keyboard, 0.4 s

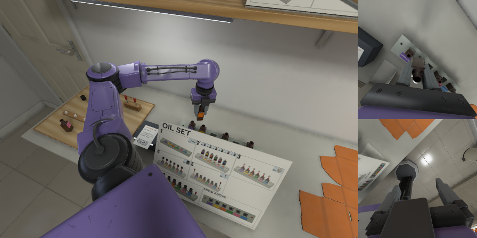R 376 296 -144, 0 100 0, 60 0 -80, 94. L 98 512 474, -1 100 0, 99 1 13, 29. Base. Head 53 50. Camera 1537, 0 77 64, 100 0 0

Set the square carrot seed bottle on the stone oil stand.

L> d45 f46 s31 e21 x9
